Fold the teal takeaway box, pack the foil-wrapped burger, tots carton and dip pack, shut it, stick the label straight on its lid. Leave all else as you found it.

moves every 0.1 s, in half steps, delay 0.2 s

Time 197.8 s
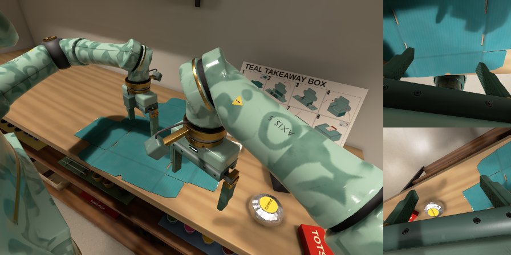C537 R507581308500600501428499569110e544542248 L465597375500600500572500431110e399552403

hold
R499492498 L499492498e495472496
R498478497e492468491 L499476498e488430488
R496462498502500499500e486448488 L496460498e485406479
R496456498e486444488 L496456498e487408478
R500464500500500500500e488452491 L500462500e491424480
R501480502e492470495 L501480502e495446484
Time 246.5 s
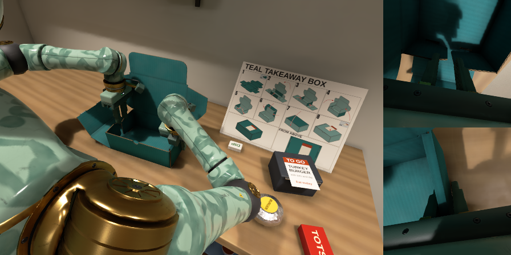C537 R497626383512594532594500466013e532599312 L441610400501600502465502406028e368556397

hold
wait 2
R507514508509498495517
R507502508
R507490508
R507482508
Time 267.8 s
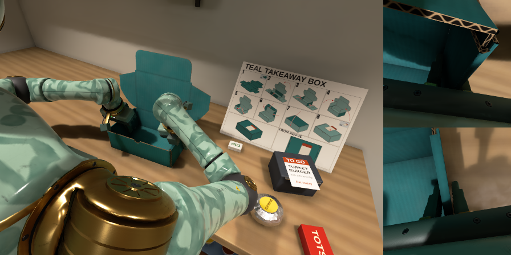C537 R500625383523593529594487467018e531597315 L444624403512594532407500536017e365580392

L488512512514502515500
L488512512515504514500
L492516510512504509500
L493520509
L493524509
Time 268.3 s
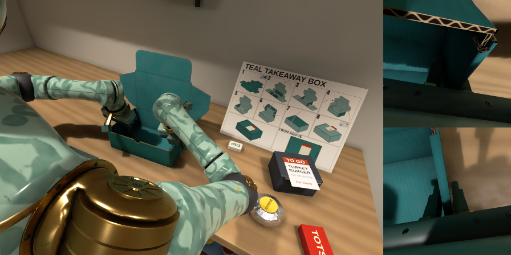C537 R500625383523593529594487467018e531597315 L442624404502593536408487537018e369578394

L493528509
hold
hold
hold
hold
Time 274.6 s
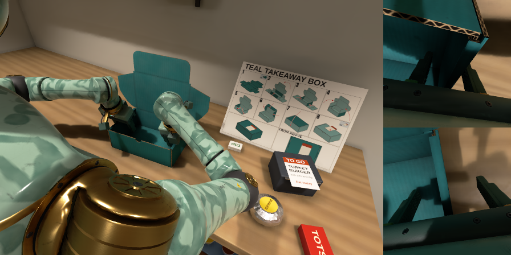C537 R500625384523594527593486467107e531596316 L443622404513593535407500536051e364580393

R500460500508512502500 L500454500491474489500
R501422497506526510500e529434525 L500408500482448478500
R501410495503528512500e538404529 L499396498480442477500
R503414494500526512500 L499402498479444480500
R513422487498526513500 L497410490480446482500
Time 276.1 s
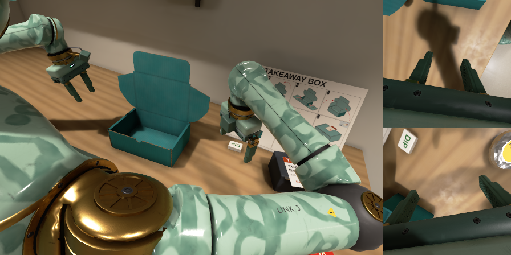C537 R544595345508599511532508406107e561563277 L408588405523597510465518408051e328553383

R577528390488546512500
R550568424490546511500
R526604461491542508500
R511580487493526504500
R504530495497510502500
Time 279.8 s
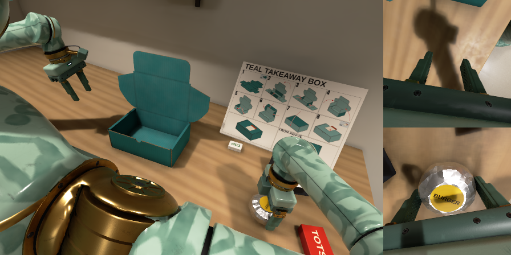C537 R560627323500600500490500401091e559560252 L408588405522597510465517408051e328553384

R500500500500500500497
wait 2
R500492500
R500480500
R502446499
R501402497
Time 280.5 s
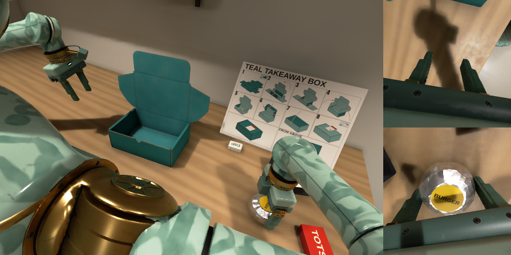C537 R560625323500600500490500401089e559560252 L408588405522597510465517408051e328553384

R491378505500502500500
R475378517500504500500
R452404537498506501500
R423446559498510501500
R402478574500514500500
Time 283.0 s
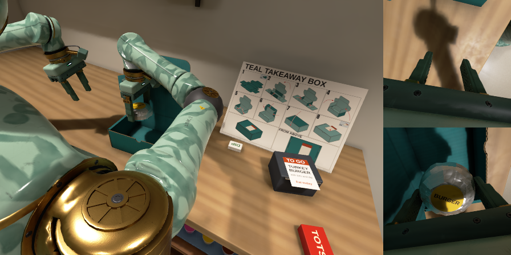C537 R459601396501600499464500407089e507561345 L408588405522597510465517408051e328553383

L499498498
hold
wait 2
R501498497
hold
hold
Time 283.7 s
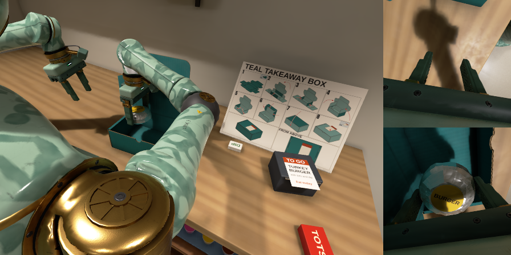C537 R458603396500600500464500407089e507562345 L408588405522597510465517408051e328553383

hold
R500518500
R500540500500498500500e497540495
R500556500
R500564500
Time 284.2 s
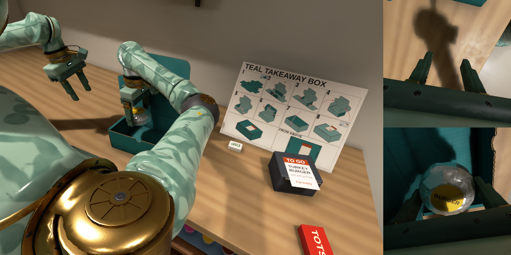C537 R459607396500600500465500406089e507566344 L408588405522597510465517408051e328553383

R501568497
R501566497
R500550500
R499532498
R499514498
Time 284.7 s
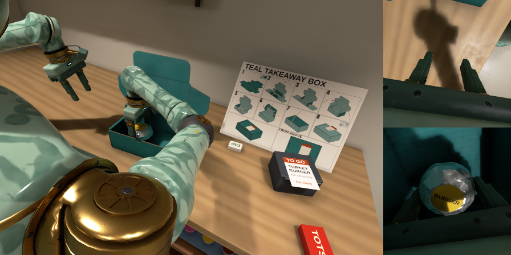C537 R459625396500600500465500406089e505578342 L408588405522597510465517408051e328553383

hold
R499498498
hold
R501500497500500500514
hold
R500498500
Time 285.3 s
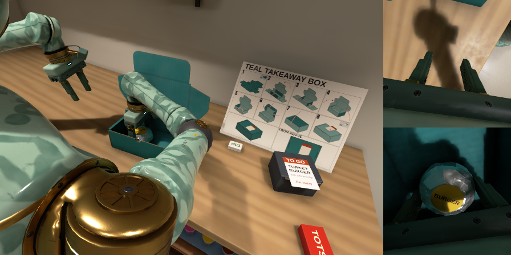C537 R459627396500600500465500406103e505579341 L408588405522597510465517408051e328553383

R500498500
R499490498
R500446496
R501404495
R504398491
R505414485
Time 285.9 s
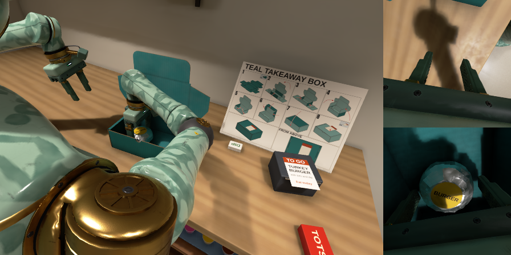C537 R459616396500600500465500406103e507572343 L408588405522597510465517408051e328553383

R512428477
R521436464
R532448444e554466477
R542458426
R557466408498496501500
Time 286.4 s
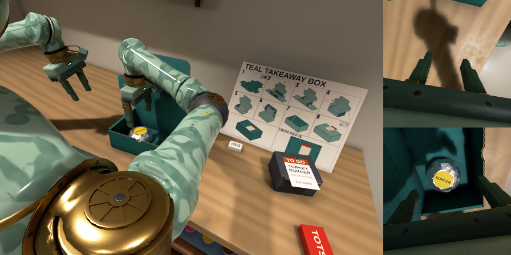C537 R463597388500600501465501406103e517558341 L408588405522597510465517408051e328553383

R571472396497494499500
R583486393497494499500e594490419
R592502400497494499500e590510408
R599516409496494500500e584520395
R604526416496494500500e574526385
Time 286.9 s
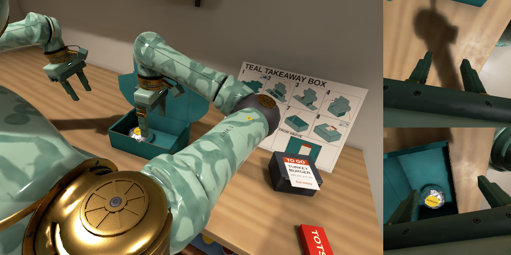C537 R481591365500600502469502405103e542555322 L408588405522597510465517408051e328553383

R605530417497494499500e565530374
R603530418499494498500e552528367
R605530417499494498500e540524356
R605530417497494499500e525514353
R605530417497496499500
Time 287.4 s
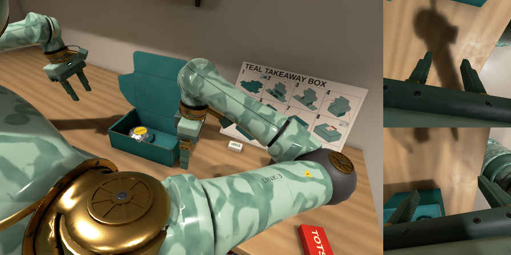C537 R513599341499600501475501403103e559563287 L408588405522597510465517408051e328553383

R605530417499496498500
R606530419500494500500
R604528420500494500500
R604528420499494498500
R605528422499494498500
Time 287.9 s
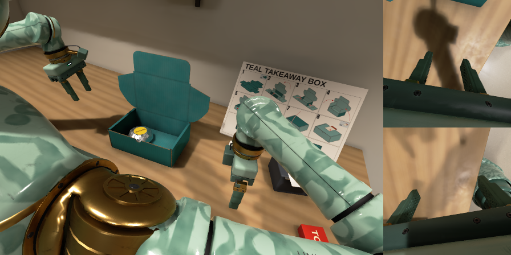C537 R542608319499600500480500402103e558555249 L408588405522597510465517408051e328553383

R609526429502494499500
R615524439502494499500
R625520456501494497500
R620516476499494498500
R574508491
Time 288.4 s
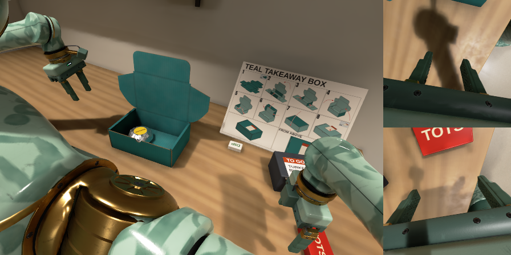C537 R574615302499600500485500401103e552545235 L408588405522597510465517408051e328553383

R522502498
R500498500
hold
R498502501502500499504
R499510494
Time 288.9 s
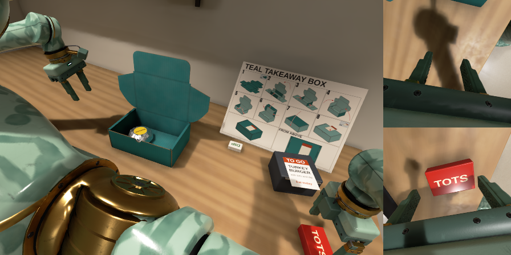C537 R584616301499600500487500401103e554547237 L408588405522597510465517408051e328553383

R499518487
R500532488499502498500
R500544496
R500542500500500500500
R499530498
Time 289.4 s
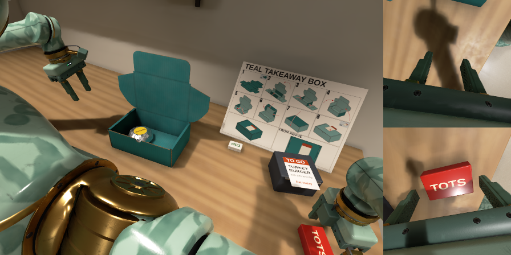C537 R584621299500600500486500401107e554547237 L408588405522597510465517408051e328553383

R497514499
hold
hold
R500500500
R500500500500500500497
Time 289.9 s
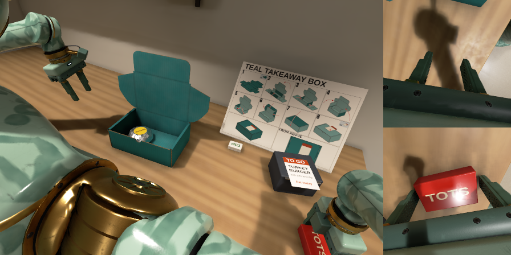C537 R584627299500600500486500401107e554548238 L408588405522597510465517408051e328553383

hold
R500498500500500500497
hold
R500498500500500500497
R499500498
R499500498500500500497
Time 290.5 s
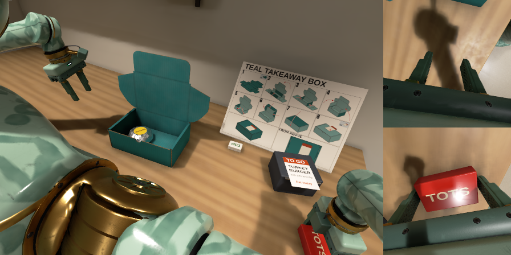C537 R584627299500600500486500401098e554548238 L408588405522597510465517408051e328553383

hold
R500498500500500500497
hold
R500500500500500500497
hold
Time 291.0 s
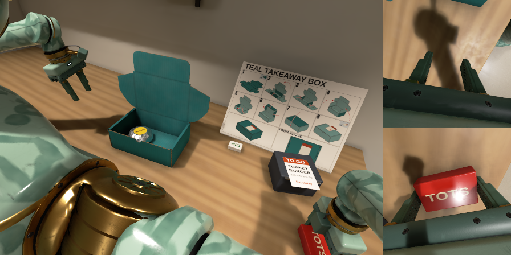C537 R584627299500600500486500401092e554548238 L408588405522597510465517408051e328553383

R500500500502500499497
hold
R499498498500500500500
R500486500
R500466500e496498493
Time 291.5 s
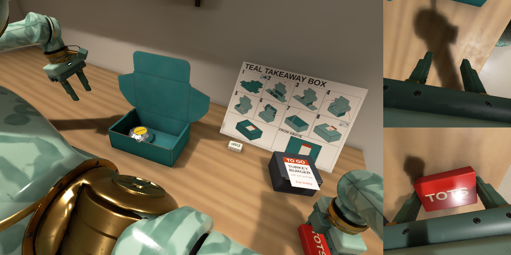C537 R584627299500600500486500401089e554548238 L408588405522597510465517408051e328553383

R500422500e491490484
R497382502e489486481
R480370517500502500500e495488491
R459388536498504501500
R432430561498506501500
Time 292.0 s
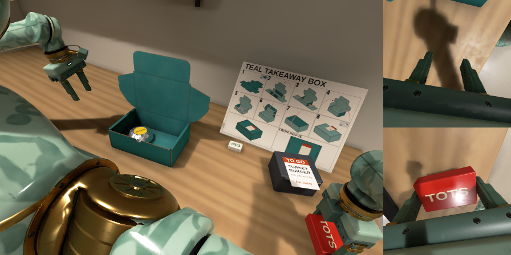C537 R583607300500600501486501401089e552545235 L408588405522597510465517408051e328552383

R407472583498510501500
R396492591498512501500
R394498592501512502500
R394500592501510502500
R394500592500510500500
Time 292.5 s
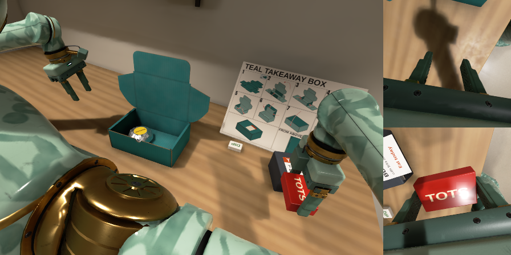C537 R557595322501600500476500403089e559555251 L408588405522597510465517408051e328552383

R394498592500512500500
R396498591501512502500
R395498590501510502500e490498629
R396498591501508502500
R396498591
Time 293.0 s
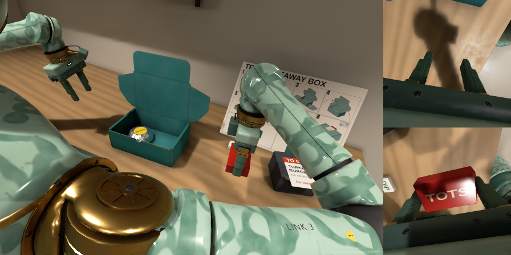C537 R528595347501600500467500406089e559563286 L408588405522597510465517408051e328553383

R394500592501502502500
R396500591
R396500591e431502611
R402500586e423506601
R411500578e423504585
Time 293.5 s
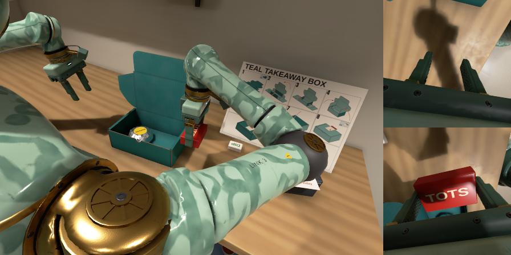C537 R499595371501600500465500406089e544560320 L408588405522597510465517408051e328553384

R424502568e428504568
R439510554
R456532540
R473548525
R487536513
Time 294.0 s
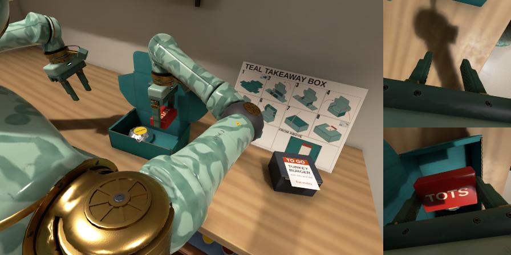C537 R479598388501600500465500406089e525562336 L408588405522597510465517408051e328553384

R498514504
hold
hold
R500520500
R500542500500502500500
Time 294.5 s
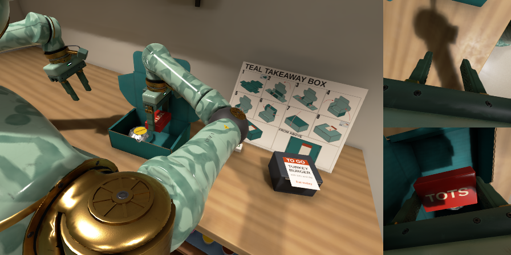C537 R477603389500600500465500406089e523566337 L408588405522597510465517408051e328553383

R499558498e492552491
R499566498
R499570498
R500566500
R500550500
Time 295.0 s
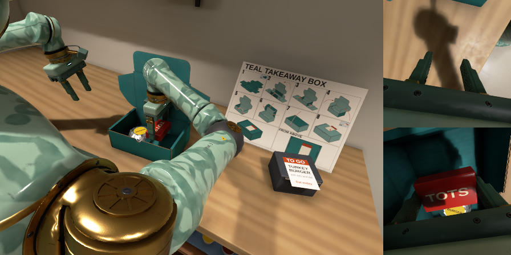C537 R477617389500600500464500407089e521579334 L408588405522597510465517408051e328553383

R499532498
R499514498
hold
R502500499
hold
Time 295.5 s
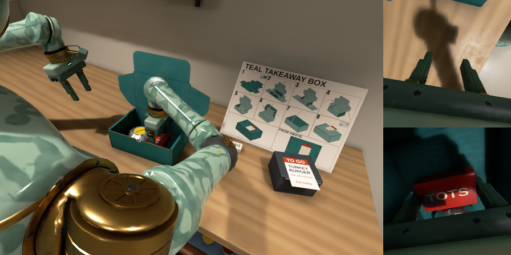C537 R477627389500600500464500407089e520585333 L408588405522597510465517408051e328553383

R502500499500500500514
hold
hold
hold
R501490497
R513444490
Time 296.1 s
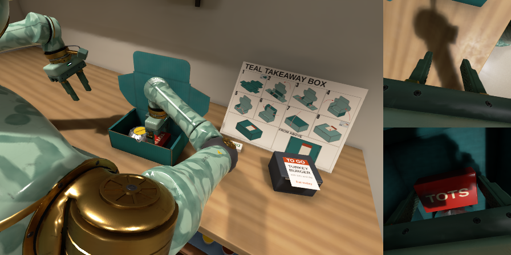C537 R477627389500600500464500407103e520585332 L408588405522597510465517408051e328553383

R525396483e539430503
R527386479e539420503
R526398480e534422499
R526416480e529430494
R528428477e530440487
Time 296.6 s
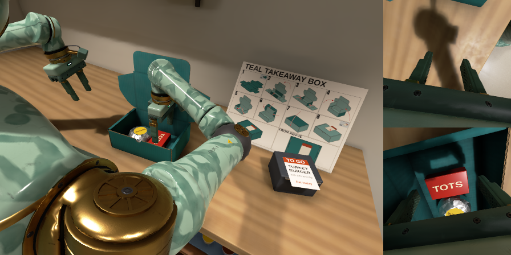C537 R483604386500600501464501407103e529569333 L408588405522597510465517408051e328553383

R535452465e538460473
R546480452e547484458
R559514435e557514439
R570542422e562538417
R577558415e560548402
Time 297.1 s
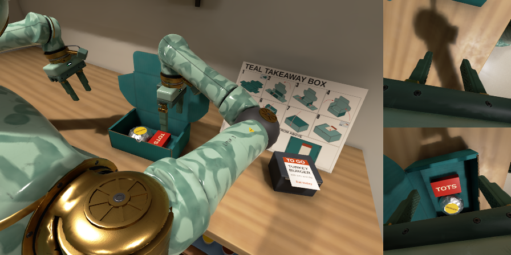C537 R493594377500600501464501407103e541562323 L408588405522597510465517408051e328553384

R578564412498496501500e553552392
R580566411497478499500e541556385
R585564420499458498500
R598554461500444500500
R609538508500438500500
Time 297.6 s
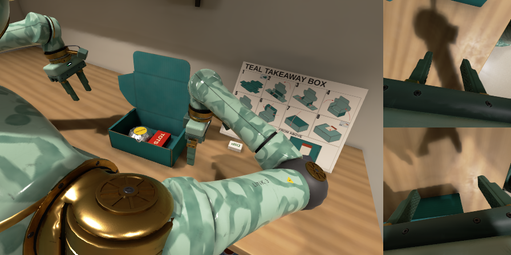C537 R517612353500600501480501402103e555576294 L408588405522597510465517408051e328553383

R609520554499436498500
R603506583501434497500
R600498594502434496500
R597496594502436496500e467494587
R583496581502446496500e467484582
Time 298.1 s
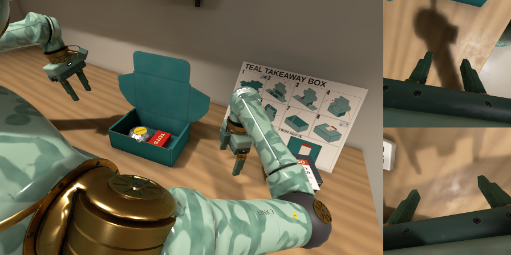C537 R542617365499600500534500406103e550584299 L408588405522597510465517408051e328553384

R571494569502454496500
R558498563502458496500
R543500558503462498500
R505502548502462496500
R466504534502462496500
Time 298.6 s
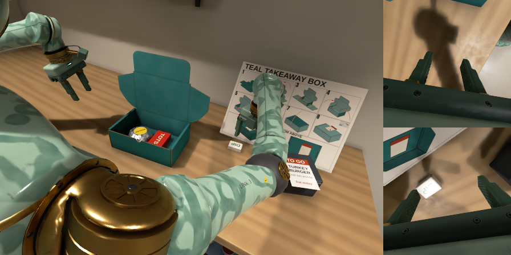C537 R562617386498600499573501431103e539577321 L408588405522597510465517408051e328553383

R440504517502462496500
R432506503502464499500
R454504497500478500500
hold
hold
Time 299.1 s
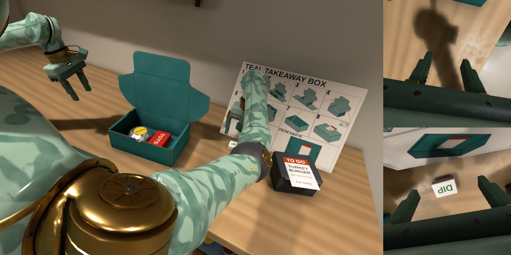C537 R550618391500600500592500460103e535581322 L408588405522597510465517408051e328553383

hold
hold
hold
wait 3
R498508492500500500497
R497518488
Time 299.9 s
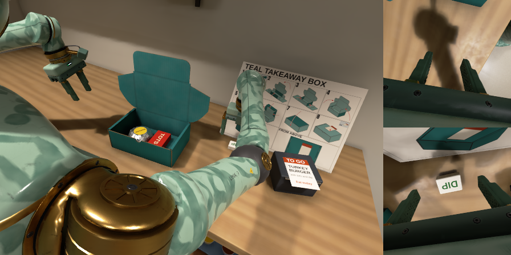C537 R550618391500600500592500461102e535581322 L408588405522597510465517408051e328553383

R499528491502502499497
R500532496
R501532497500500500497
R500526500
R500514500500500500497
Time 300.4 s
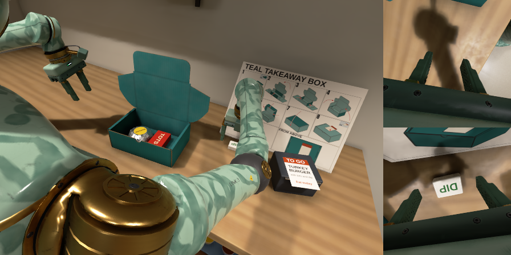C537 R550626389500600500592500460094e535586320 L408588405522597510465517408051e328553383

hold
R499498498500500500497
hold
R500498500500500500497
hold
